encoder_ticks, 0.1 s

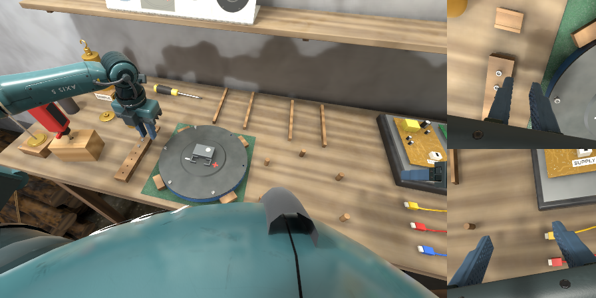R joints 77 91 -89 128 -116 56 40, 412 -364 133, 49 5 -87, 9 -100 0, 76. L joints 65 65 -77 103 -102 83 37, 432 334 65, 0 0 -100, -1 -100 0, 22. Torso joints 396. Base. Head 14 53. Camera 101 18 515, 58 15 -80, 24 -97 0
2924,3083,1031,3506,725,2686,2502,76,2791,2787,1172,3226,885,2998,2474,22,396,0,0,2048,2207,2651

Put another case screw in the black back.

2923,3082,1031,3506,725,2686,2502,76,2769,2847,1172,3248,891,2972,2440,22,396,0,0,2048,2207,2651
